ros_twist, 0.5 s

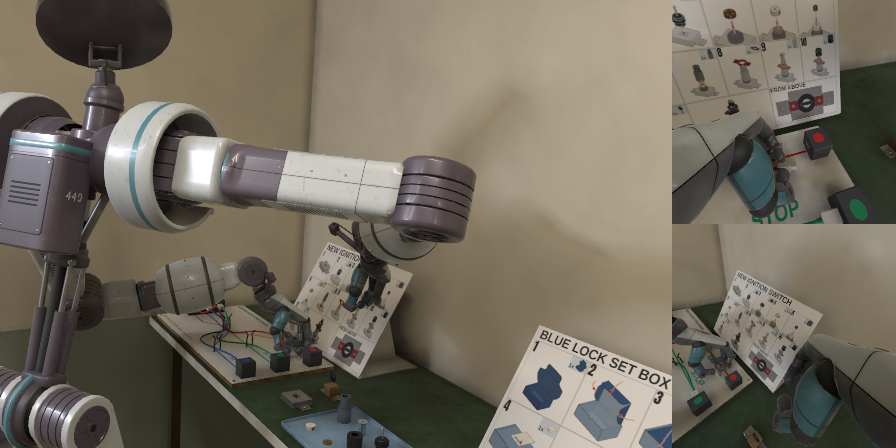R 482 -390 1006, -3 32 -95, 99 -13 -8, 9, tips 24 37 133, 26 79 135, 9 54 93. L 581 -174 817, -38 -26 -89, -83 52 20, 3, tips 24 -41 134, 27 -75 136, 9 -54 93. Base. Camera -975 -980 1481, 90 41 -17, 42 -91 6

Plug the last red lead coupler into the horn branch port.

right_twist: {linear: {x: 0.000, y: 0.000, z: 0.000}, angular: {x: 0.00, y: 0.00, z: 0.00}}
right_gripper: {position: 0.009}
right_thumb: {thumb_x: 0.000, thumb_y: 0.000, thumb_z: 0.000}
right_index: {index_x: 0.000, index_y: 0.000, index_z: 0.000}
right_middle: {middle_x: 0.000, middle_y: 0.000, middle_z: 0.000}
left_twist: {linear: {x: 0.001, y: 0.001, z: -0.003}, angular: {x: -0.02, y: -0.04, z: 0.00}}
left_gripper: {position: 0.003}
left_thumb: {thumb_x: 0.000, thumb_y: 0.000, thumb_z: 0.000}
left_index: {index_x: 0.000, index_y: 0.000, index_z: 0.000}
left_middle: {middle_x: 0.000, middle_y: 0.000, middle_z: 0.000}
cmd_vel: {linear: {x: 0.000, y: 0.000}, angular: {z: 0.000}}
